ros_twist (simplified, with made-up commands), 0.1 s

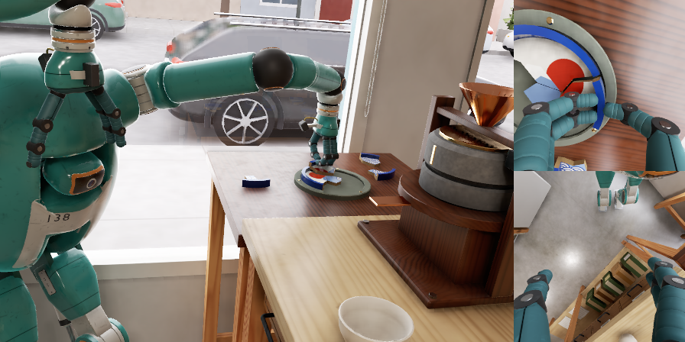R 345 -139 246, 0 0 -100, 0 100 0, 126, tips 0 -75 146, 12 74 147, -12 74 147. L 387 631 31, -1 0 -100, -85 53 1, 5, tips 0 13 129, 12 -9 130, -12 -9 130. Base. Camera 973 -603 513, -51 78 -36, 82 57 9

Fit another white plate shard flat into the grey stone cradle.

right_twist: {linear: {x: 0.000, y: 0.000, z: 0.000}, angular: {x: 0.00, y: 0.00, z: 0.00}}
right_gripper: {position: 0.126}
right_thumb: {thumb_x: 0.000, thumb_y: 0.000, thumb_z: 0.000}
right_index: {index_x: 0.000, index_y: 0.000, index_z: 0.000}
right_middle: {middle_x: 0.000, middle_y: 0.000, middle_z: 0.000}
left_twist: {linear: {x: 0.001, y: 0.001, z: -0.014}, angular: {x: 0.00, y: 0.01, z: -0.09}}
left_gripper: {position: 0.000}
left_thumb: {thumb_x: 0.000, thumb_y: 0.000, thumb_z: 0.000}
left_index: {index_x: 0.000, index_y: 0.000, index_z: 0.000}
left_middle: {middle_x: 0.000, middle_y: 0.000, middle_z: 0.000}
cmd_vel: {linear: {x: 0.000, y: 0.000}, angular: {z: 0.00}}
